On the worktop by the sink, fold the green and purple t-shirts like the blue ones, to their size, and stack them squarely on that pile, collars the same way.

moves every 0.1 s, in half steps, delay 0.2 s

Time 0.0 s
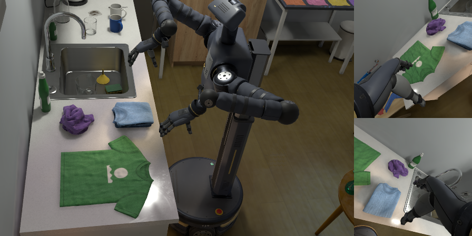C542 R490785654500600500400500495096t515488623i521606624m504606625r487607622l472604602e503742736 L531798559500600500600500505096t515512623i521394624m504394625r487393622l472396602e634755552

hold
B500500502
B500500507
B500500515
B500500523
L502500499 B500500531
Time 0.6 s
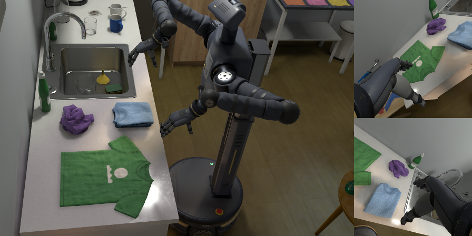C542 R490785653500600500400500494096t515488623i521606624m504606625r487607622l472604602e503742735 L532798558500600500600500506096t515512623i521394624m504394625r487393622l472396602e635755553

B500500537
L502500499 B500500544
R502500499 L502500499 B500500550
B500500556
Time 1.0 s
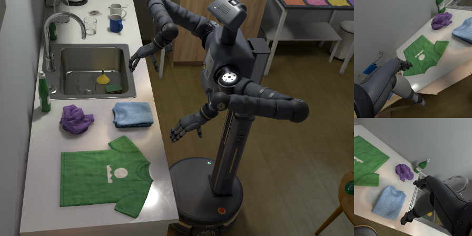C542 R492785643500600500401500484096t515488623i521606624m504606625r487607622l472604602e498742727 L543798552500600500599500516096t515512623i521394624m504394625r487393622l472396602e645755556

B500500561
L502500499 B500500566
B500500571
B500500575
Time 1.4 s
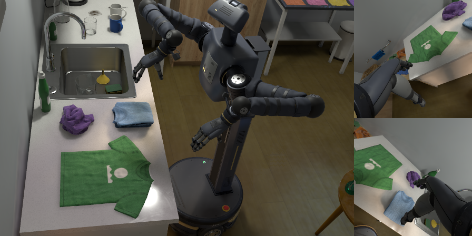C542 R499785625500600500405500467096t515488623i521606624m504606625r487607622l472604602e490742709 L565798545500600500595500533096t515512623i521394624m504394625r487393622l472396602e664755566

R502498499 B500500578
B500500581
B500500583
R500500500 B500500584
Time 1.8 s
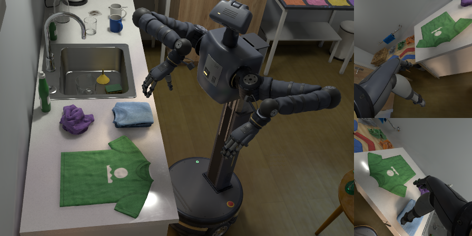C542 R513785603500600500415500447096t515488623i521606624m504606625r487607622l472604602e485741684 L595798540500600500585500553096t515512623i521394624m504394625r487393622l472396602e686755583

L501498502 B500500585
B500500585
B500500584
B500500583
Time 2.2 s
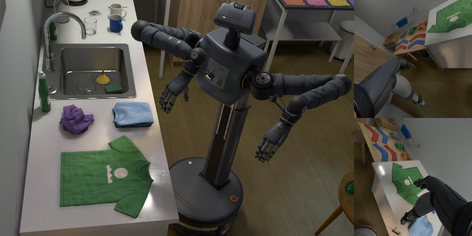C542 R530785586500600500429500430096t515488623i521606624m504606625r487607622l472604602e485741656 L624798543500600500571500570096t515512623i521394624m504394625r487393622l472396602e705755607

B500500581
B500500579
B500500575
B500500571
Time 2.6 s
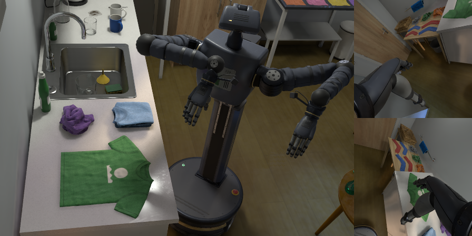C542 R556785570500600500451500413096t515488623i521606624m504606625r487607622l472604602e493741628 L659798555500600500549500587096t515512623i521394624m504394625r487393622l472396602e718755636

B500500566
R498500501 B500500561
B500500556
B500500550
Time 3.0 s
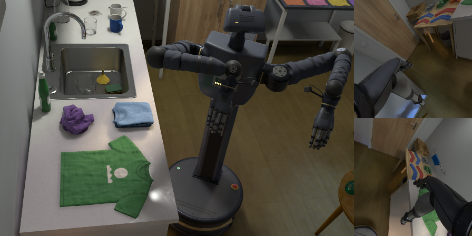C542 R579785564500600500470500404096t515488623i521606624m504606625r487607622l472604602e505741606 L682798570500600500530500596096t515512623i521394624m504394625r487393622l472396602e723755662

R498500501 L497500499 B500500544
B500500537
B500500530
R497500499 B500500522
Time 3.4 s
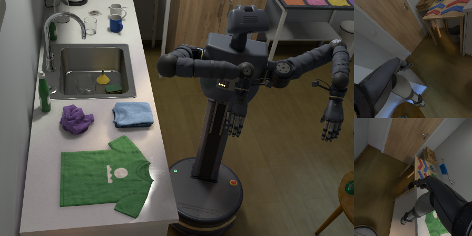C542 R593785562500600500483500401096t515488623i521606624m504606625r487607622l472604602e516741593 L694798581500600500517500599096t515512623i521394624m504394625r487393622l472396602e723755681

B500500515
R496500500 L497500499 B500500507
B503500502
B512500500
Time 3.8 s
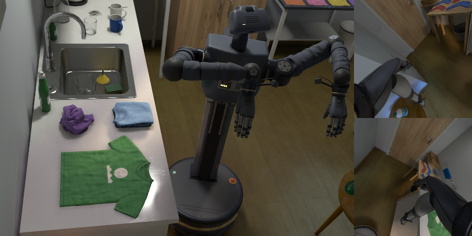C542 R601785562500600500490500400096t515488623i521606624m504606625r487607622l472604602e522741587 L701798588500600500510500600096t515512623i521394624m504394625r487393622l472396602e722755690

B524500500
B536500500
B546500499
B554500499
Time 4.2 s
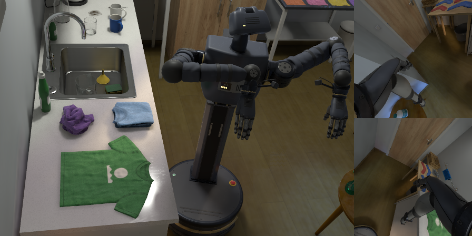C542 R600784556500600499491499400096t515488623i521606624m504606625r487607622l472604602e521742582 L700798583500600499509501600096t515512623i521394624m504394625r487393622l472396602e722755685

B560500500
B564500500
B566500500
B565500500
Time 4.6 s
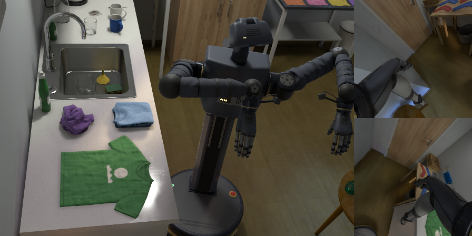C542 R598785531500600500491500400096t515488623i521606624m504606625r487607622l472604602e519742560 L698798558500600500509500600096t515512623i521394624m504394625r487393622l472396602e720755663

B561500500
B555500500
B548500500
B538500501
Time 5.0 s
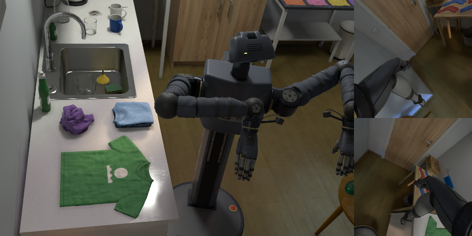C542 R595785503500600500491500400096t515488623i521606624m504606625r487607622l472604602e517742532 L695799530500600500509500600096t515512623i521394624m504394625r487393622l472396602e717755635

B527500500
B515500500
B505500498
B500500493
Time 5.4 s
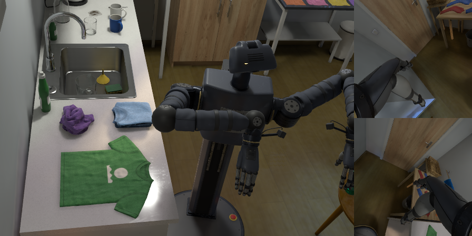C542 R594785488500600500491500400096t515488623i521606624m504606625r487607622l472604602e515742515 L694799515500600500509500600096t515512623i521394624m504394625r487393622l472396602e715755619

B499500483
B500500473
L496500493 B500500463
R496502495 B500500455
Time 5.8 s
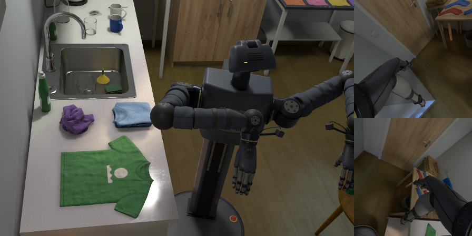C542 R591785490500600500487500401096t515488623i521606624m504606625r487607622l472604602e513742516 L691798513500600500512500599096t515512623i521394624m504394625r487393622l472396602e716755615

B500500448
B500500441
L499498503 B500500434
R498500501 L497500499 B500500429
